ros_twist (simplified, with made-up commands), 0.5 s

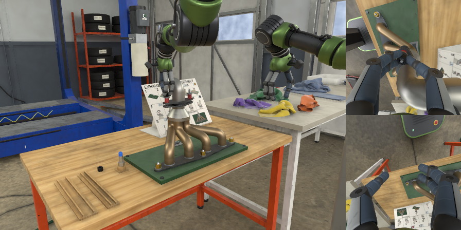R 290 -300 282, 0 0 -100, 18 98 0, 62, tips 0 -40 145, 12 39 146, -12 39 147. L 655 -59 276, -10 4 -99, 96 -26 -10, 10, tips 0 14 145, 12 -11 148, -12 -16 146. Base. Camera -194 572 453, 76 -60 -25, -62 -78 -1

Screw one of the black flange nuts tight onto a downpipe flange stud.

right_twist: {linear: {x: 0.000, y: 0.000, z: 0.000}, angular: {x: 0.00, y: 0.00, z: 0.00}}
right_gripper: {position: 0.062}
right_thumb: {thumb_x: 0.000, thumb_y: 0.000, thumb_z: 0.000}
right_index: {index_x: 0.000, index_y: 0.000, index_z: 0.000}
right_middle: {middle_x: 0.000, middle_y: 0.000, middle_z: 0.000}
left_twist: {linear: {x: -0.001, y: -0.001, z: 0.001}, angular: {x: 0.00, y: 0.00, z: 0.02}}
left_gripper: {position: 0.026}
left_thumb: {thumb_x: 0.000, thumb_y: 0.020, thumb_z: 0.002}
left_index: {index_x: 0.000, index_y: -0.028, index_z: -0.001}
left_middle: {middle_x: 0.000, middle_y: -0.014, middle_z: 0.002}
cmd_vel: {linear: {x: 0.000, y: 0.000}, angular: {z: 0.000}}
